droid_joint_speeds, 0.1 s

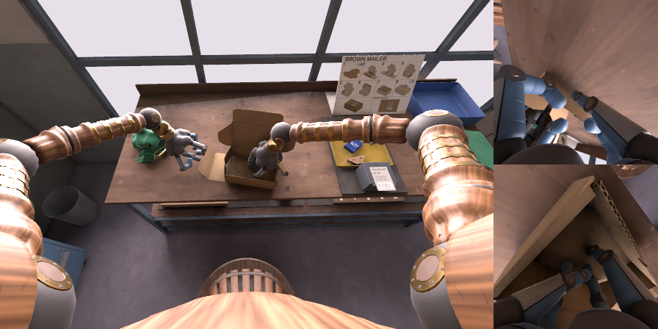R joints 39 71 -120 97 67 -50 -11, 614 -74 29, 7 24 -97, 17 95 25, 0, tips 0 28 160, 32 7 188, -1 37 190, -25 0 187. L joints 51 71 -115 80 106 -54 -81, 663 215 50, -9 -48 -87, 16 85 -49, 15, tips 0 0 179, 34 0 132, 0 -34 132, -34 0 132. Torso joints 479. Base. Head -2 59. Camera 103 0 909, 52 -2 -86, -3 -100 0

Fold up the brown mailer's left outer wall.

[-0.01, -0.02, -0.01, -0.03, 0.00, 0.01, -0.01, 1.00, 0.000, 0.000, 0.000, -0.016, -0.009, -0.002, 0.000, 0.000, 0.000, -0.016, 0.007, 0.006, -0.25, 0.36, -0.25, 0.41, -0.42, 0.27, 0.85, 0.92, 0.000, 0.000, 0.000, 0.000, 0.000, 0.000, 0.000, 0.000, 0.000, 0.000, 0.000, 0.000, 0.012, 0.000, 0.000, 0.00, 0.00, 0.00]
